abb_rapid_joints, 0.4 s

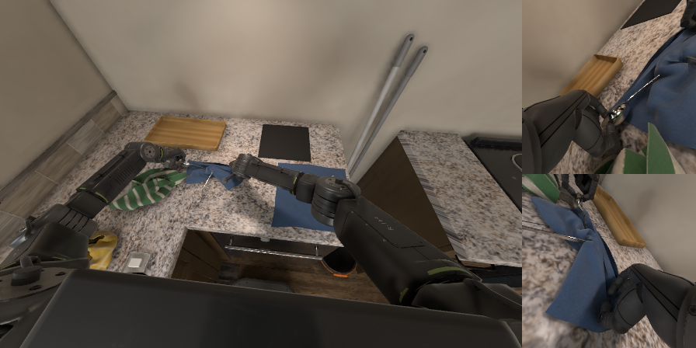R joints 57 -7 -89 53 34 -45 46, 548 159 912, 0 0 -100, 85 52 0, 6, tips 14 26 91, 15 53 92, 5 36 62, -8 34 55, -18 33 50. L joints 30 51 -34 70 67 -45 -14, 571 409 935, 0 -1 -100, -97 24 0, 0, tips 15 -32 90, 16 -45 91, 6 -38 53, -9 -35 47, -18 -35 43. Torso joints 880. Base. Head 6 54. Camera 126 10 1540, 58 6 -81, 10 -100 0
T_ROB_R: MoveAbsJ [57.2,-7.4,-88.6,52.5,33.7,-45.5,45.8], vmax, fine, tool0;
T_ROB_R: g_MoveTo 6.4;
T_ROB_R: Set_thumb [14.3,25.9,90.6];
T_ROB_R: Set_index [14.7,53.3,91.6];
T_ROB_R: Set_middle [5.3,36.4,62.3];
T_ROB_R: Set_ring [-8.2,33.8,55.4];
T_ROB_R: Set_little [-18.0,32.8,50.2];
T_ROB_L: MoveAbsJ [29.7,51.3,-34.2,70.4,67.0,-44.9,-14.2], vmax, fine, tool0;
T_ROB_L: g_MoveTo 0.0;
T_ROB_L: Set_thumb [15.1,-32.3,89.8];
T_ROB_L: Set_index [16.3,-45.1,91.0];
T_ROB_L: Set_middle [5.7,-37.8,53.0];
T_ROB_L: Set_ring [-8.6,-35.0,47.4];
T_ROB_L: Set_little [-18.2,-34.7,43.2];
Set_torso [880.0];
Set_base [0.0,0.0,0.0];
Set_head [5.7,54.3];

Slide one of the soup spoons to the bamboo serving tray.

T_ROB_R: MoveAbsJ [57.2,-7.5,-88.7,52.1,33.9,-45.4,45.6], vmax, fine, tool0;
T_ROB_R: g_MoveTo 7.8;
T_ROB_R: Set_thumb [14.0,25.5,90.3];
T_ROB_R: Set_index [13.7,54.5,93.4];
T_ROB_R: Set_middle [5.2,36.5,63.0];
T_ROB_R: Set_ring [-8.6,33.9,55.7];
T_ROB_R: Set_little [-17.8,32.8,50.5];
T_ROB_L: MoveAbsJ [31.2,50.6,-34.0,67.1,68.9,-45.3,-17.7], vmax, fine, tool0;
T_ROB_L: Set_thumb [15.7,-37.1,87.4];
T_ROB_L: Set_index [16.8,-40.6,88.7];
T_ROB_L: Set_ring [-8.9,-34.4,48.0];
T_ROB_L: Set_little [-17.9,-34.8,43.3];
Set_base [0.1,0.0,0.0];
